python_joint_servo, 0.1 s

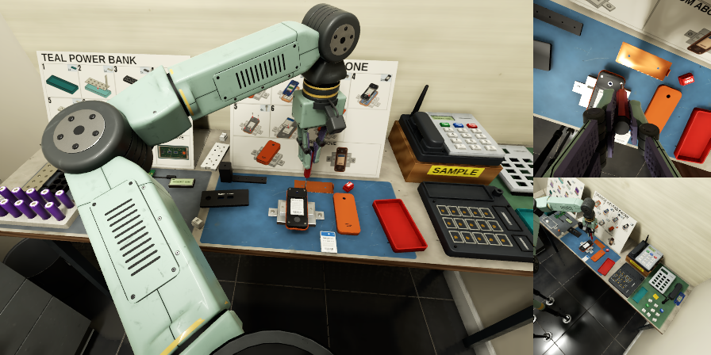R joints -47 105 73 105 71 102 98, 679 -62 947, 0 0 -100, 35 -94 0, 13. Torso joints 588. Base. Head 4 45. Camera 237 5 1320, 70 5 -71, 6 -100 0
arm.servo_j([-0.827, 1.826, 1.274, 1.835, 1.239, 1.778, 1.707])
arm.gripper.move(0.013)
torso.move(0.588)
base.move(0.000, 0.000, 0.000)
head.move(0.065, 0.789)

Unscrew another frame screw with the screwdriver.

arm.servo_j([-0.828, 1.839, 1.283, 1.836, 1.232, 1.769, 2.219])
arm.gripper.move(0.000)
head.move(0.062, 0.789)
